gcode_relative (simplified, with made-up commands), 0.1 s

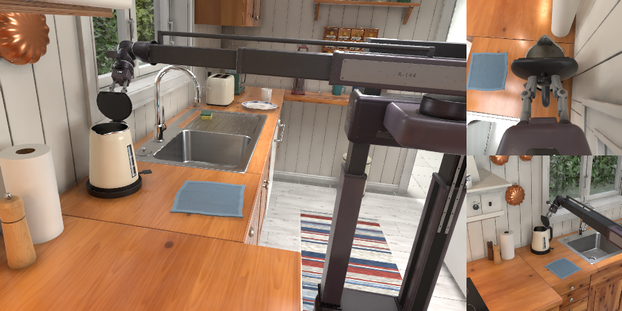R 84 -1016 298, 72 11 -68, 15 -99 0, 23. Camera 1110 -437 540, -92 -16 -36, -19 98 5

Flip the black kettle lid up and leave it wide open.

G91 G1 X0.0 Y0.0 Z0.0 A0.0 B0.0 C0.0 S17.5
